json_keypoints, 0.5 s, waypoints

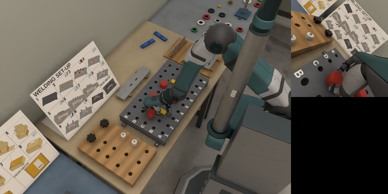R 39 495 902, 1 2 -100, -2 100 2, 20, tips 17 23 124, 16 71 125, 6 45 63. Base. Camera -662 197 2050, 54 25 -80, 43 -90 0
{"arm": {"points": [37.8, 493.1, 1022.5, 39.2, 475.0, 902.2, 38.2, 515.1, 902.8], "thumb": [16.9, 22.7, 124.1], "index": [15.9, 70.8, 125.2], "middle": [6.4, 44.9, 62.7]}, "base": [0.0, 0.0, 0.000]}

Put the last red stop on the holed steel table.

{"arm": {"points": [38.0, 493.4, 1012.1, 39.2, 482.9, 891.9, 38.7, 507.9, 892.3], "thumb": [17.9, 47.7, 116.1], "index": [18.2, 45.6, 117.1], "middle": [6.4, 44.9, 62.6]}, "base": [0.2, 0.0, 0.000]}
